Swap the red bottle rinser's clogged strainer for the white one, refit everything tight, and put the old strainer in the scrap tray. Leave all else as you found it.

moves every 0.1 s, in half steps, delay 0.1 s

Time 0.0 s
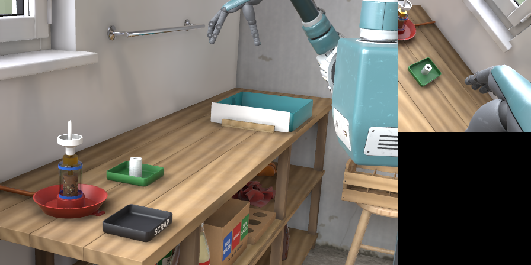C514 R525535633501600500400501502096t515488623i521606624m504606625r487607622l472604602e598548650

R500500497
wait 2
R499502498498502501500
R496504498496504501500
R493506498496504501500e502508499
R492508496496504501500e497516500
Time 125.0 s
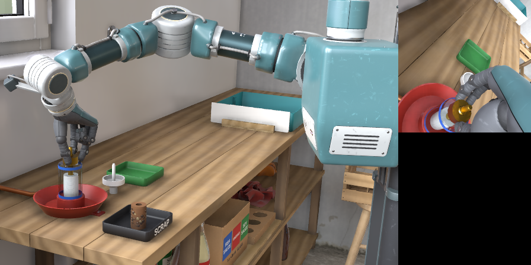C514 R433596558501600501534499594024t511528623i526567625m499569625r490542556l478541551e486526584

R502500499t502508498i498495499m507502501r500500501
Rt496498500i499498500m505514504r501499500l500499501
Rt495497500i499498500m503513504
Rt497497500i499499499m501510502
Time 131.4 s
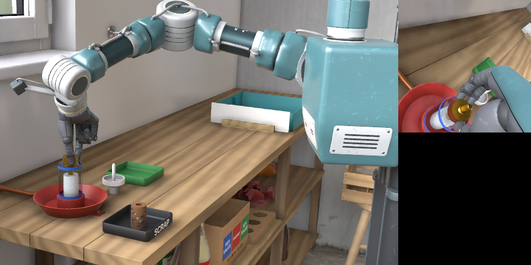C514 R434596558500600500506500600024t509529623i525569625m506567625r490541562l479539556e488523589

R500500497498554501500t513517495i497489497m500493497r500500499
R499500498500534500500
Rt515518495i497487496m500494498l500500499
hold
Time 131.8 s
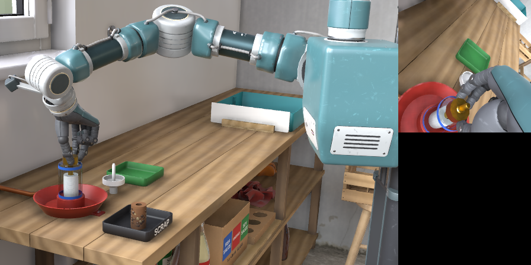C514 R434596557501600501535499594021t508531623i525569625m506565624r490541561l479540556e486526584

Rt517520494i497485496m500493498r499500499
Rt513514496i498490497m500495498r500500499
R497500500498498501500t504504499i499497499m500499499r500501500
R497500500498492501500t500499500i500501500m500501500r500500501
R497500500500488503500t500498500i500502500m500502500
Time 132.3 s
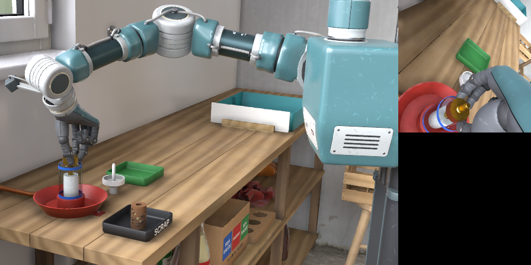C514 R434596557501600500533500594022t507530623i525569625m506565624r490541561l479540555e486526584

R497500500501478502500t501498500i500502500m500502500
R497500500500452500500t501497500i500502500m500503500
R499492498500432500500t503492500i500506500m500507500r500500501l500500501
R500466497500440500500t506484501i499513500m500513500r500500502l500499502e519460533
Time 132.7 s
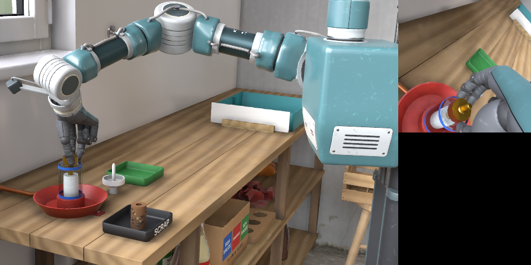C514 R433596557501600500509500600028t507527623i525572625m506569624r490541561l479540555e487525587

R506436501500460500500t506482501i499516500m500519500r500499503l501499503
R518422519500468500500t505485501m500514501r500500502
R535430544500466500500i500504500m500507501r500500502l500500502
R552458571500464500500r500500502l500500502
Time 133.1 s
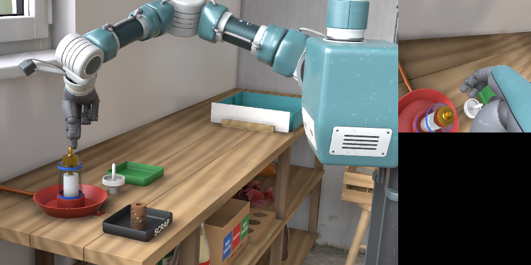C514 R435584560500600500478500598064t514508624i524588625m506587625r490540564l479539558e492515595

R563490585500464500500e569484609
R566518588500466500500e575500606
R560540578500466500500
R545570556502464499500
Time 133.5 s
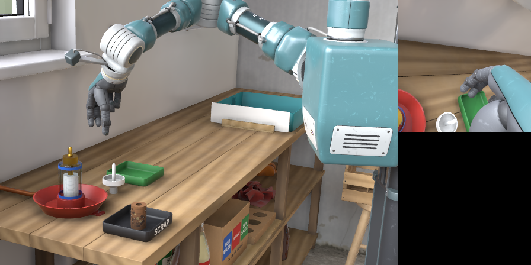C514 R448583578500600500454500589066t514506624i524587625m506588625r490540566l479539559e506511617

R529588533502466499500
R514582514502472499500
R505558503501480502500e508548522
R503530497
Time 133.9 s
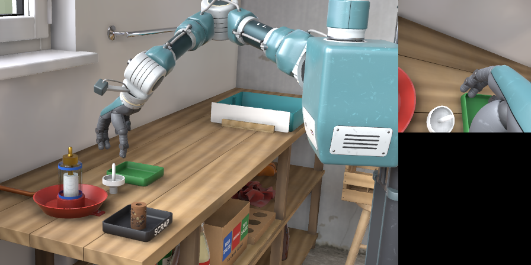C514 R453599585501600500435500576066t514506624i524587625m506588625r490540566l479539560e514520629

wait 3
R502498499
hold
R502498499
hold
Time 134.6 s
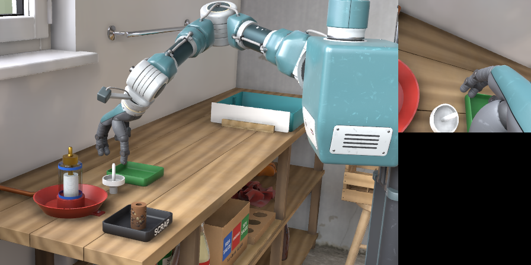C514 R453602585500600500433500574066t514506624i524587625m506588625r490540566l479539560e514524631

hold
R502518499
R503540500
R504552502
R504552502
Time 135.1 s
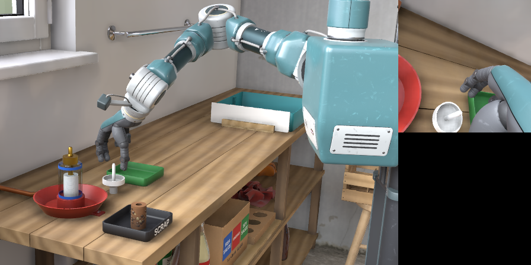C514 R453607585500600500433500574066t514506624i524587625m506588625r490540566l479539560e514526630

R504548499
R503542497t501504500i500497500m500497500e494536499
R502524499500496500500t501510500i500491500m500492500e502526506
R500508500500494500500t500502500i500497500m500495500e506512508
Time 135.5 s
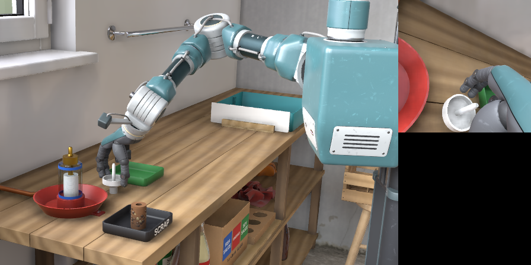C514 R453617585500600500433500574063t515508624i524586625m506586625r490540566l479539560e512532630

R502498499t500508500i499496500m500497499r500500499l500500499
Rt500501500i500498500m500498500r499500500l501500500
Rt500504500i500495500m500495500r500500501l500500501
Rt500504500i500495500r500500501l500500501
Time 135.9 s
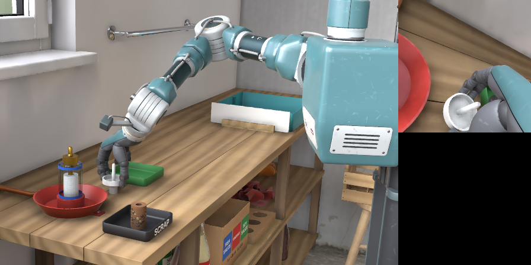C514 R453617585500600500431500572051t515514624i524580625m506581625r490540566l479539559e512533631

R502494499500498500500t500501500i500499500m500498500
R502470499500490500500t501511499i499496500m500497499r500500498l500500498
R502440499500480500500t501521497i499492499m500492498r500500497l501500497
R503410497500472500500t502527494i499488498m500489497
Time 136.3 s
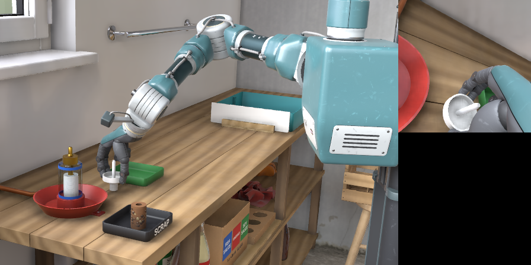C514 R453613586500600500428500569048t515515624i524578625m506579625r490540565l478539559e514532631

R502394496500468500500r500500497l501501497e550456527
R498386491500466500500t502525494i499485497m500486496r500500497
R494388487502466499500l501500498
R484394474500466500500r500500497l500500498
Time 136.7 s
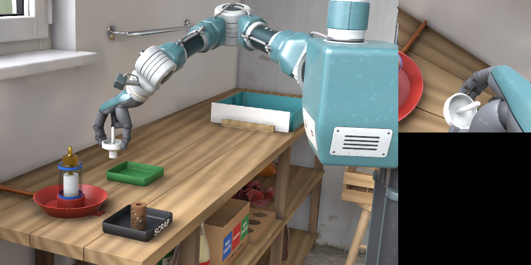C514 R453592585500600500414500550044t515518624i524577625m506578625r490540562l479540556e523524637

R472406459500464500500m500487497l500500498
R454436437501464502500t501523495i498487498m500488497r500500497l500500498e470468473
R442468418501464502500t501521496i499488499m500489498r500501497l500501498e446472456
R437490409500466500500t501519496i499489499m499490498e437484448
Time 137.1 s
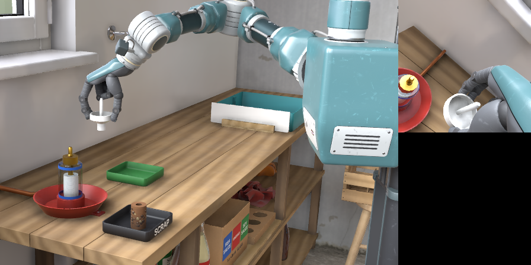C514 R445575575500600500404500526044t515518624i524577625m507577625r490540559l479540553e523518635

R441502414500468500500t502518497i499490499l500501499e441496450
R456514435500472500500t501515498i499492499m500492499r499501499l500501499
R473522460500480503500t501513498i499493499m500494499
R491518482498490501500t501512498i499494499r500501499l500501499
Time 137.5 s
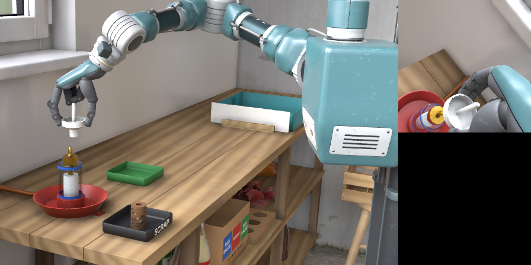C514 R434577559501600500400501504045t515516625i524577626m506577625r490541557l478541552e511515624

Rr500502499
R503500497t502516497i499492499m500492498
R503500497501500502500t502523495i499489498m500489497
Rt502527494i499487498m500488497
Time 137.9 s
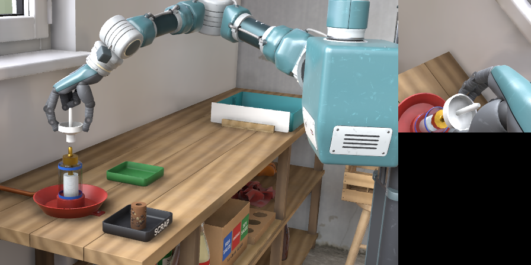C514 R433578558500600500400500502046t515516624i524577626m506578625r490543556l478542551e509517623

Rt502527494m500487497
Rt502527494
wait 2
Rt502525495i498488498m500488497
Rt502523495m500489497
Ri498489498
Rt502522496m500490497
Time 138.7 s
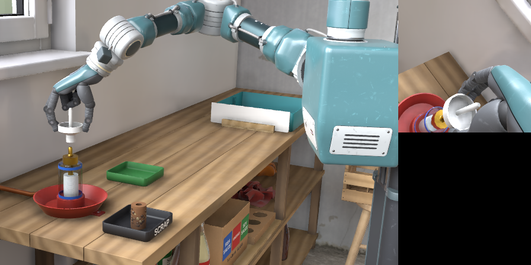C514 R433578558500600500400500502046t515516624i524577626m506578625r490543556l478542551e509517623

hold
R503504497t502523495
R503514497
R503520497t502525495i498488498m500488497
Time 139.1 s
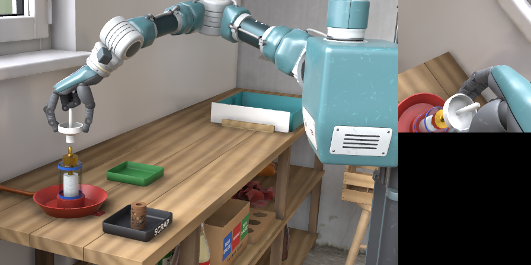C514 R434579558500600500400500502046t515516624i524577625m506578625r490543556l478542551e509517623

R502520499t502527494i498487498
R502520499i498486498m500487497
R503524497
R505520496
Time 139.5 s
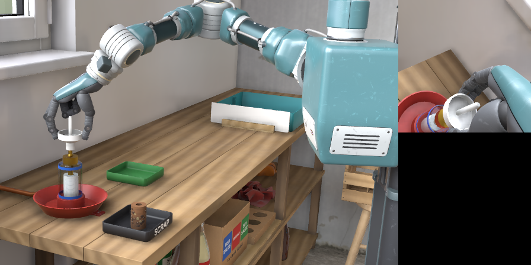C514 R433584558500600500400500502046t515516624i524578626m506578625r490543556l478542551e509519624

hold
R506502498t502525495i499487498m500487497
hold
Rt502523495m500488497
Rt501512498i499493499m500494498
